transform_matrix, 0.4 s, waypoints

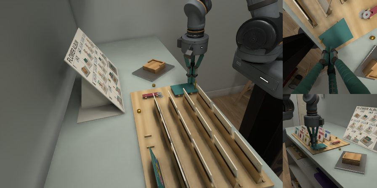R 307 -108 47, 0 0 -100, 99 11 0, 4. Camera 606 514 461, -9 -81 -58, -98 17 -9
matrix: -0.111 0.994 -0.001 0.307 0.994 0.111 0.001 -0.108 0.001 -0.001 -1.000 0.047; gripper: 0.004

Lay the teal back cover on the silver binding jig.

matrix: -0.145 0.989 0.002 0.314 0.989 0.145 -0.002 -0.122 -0.002 0.001 -1.000 0.107; gripper: 0.000
